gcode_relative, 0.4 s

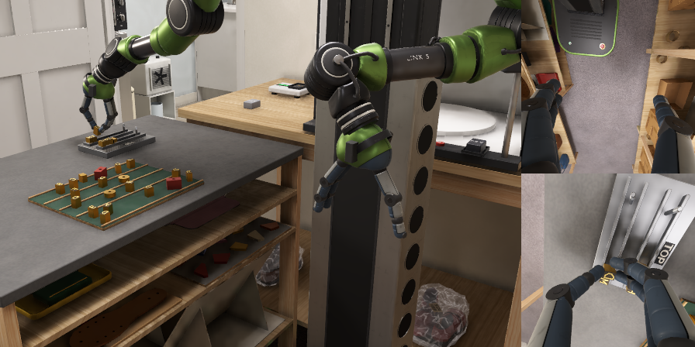R 96 -784 71, 1 -16 -99, -50 86 -15, 10, tips 0 -14 145, 12 11 145, -12 16 147. L 224 189 139, 0 0 -100, 0 100 0, 126, tips 0 75 145, 12 -74 147, -12 -74 147. Base. Camera 955 643 533, -69 -63 -36, -68 74 0

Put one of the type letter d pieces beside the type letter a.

T1 G91 G1 X-0.1 Y0.3 Z-12.2 A0.4 B0.4 C0.1 S0.0
